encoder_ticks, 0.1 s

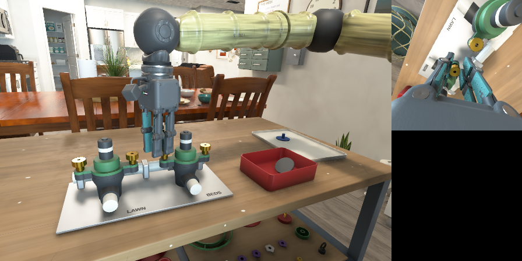R joints 99 6 84 94 99 84 -11, 646 235 919, 0 0 -100, 99 13 0, 23. Torso joints 567. Camera 221 424 1105, 79 -53 -31, -55 -83 4
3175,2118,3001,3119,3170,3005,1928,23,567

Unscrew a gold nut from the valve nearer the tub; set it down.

3163,2124,3016,3133,3158,3017,1630,19,567
